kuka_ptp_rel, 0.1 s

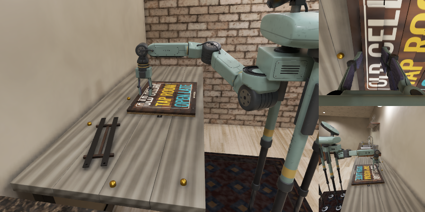R joints 65 109 -95 73 -71 91 97, 765 -279 45, 0 0 -100, -100 -1 0, 48. Torso joints 588. Base. Camera 451 808 479, 19 -89 -42, -98 -19 -4

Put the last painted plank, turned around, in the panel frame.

PTP_REL {A1 -0.01, A2 -0.09, A3 -0.07, A4 -0.04, A5 -0.06, A6 -0.08, A7 -0.05}
GRIP(38.1)
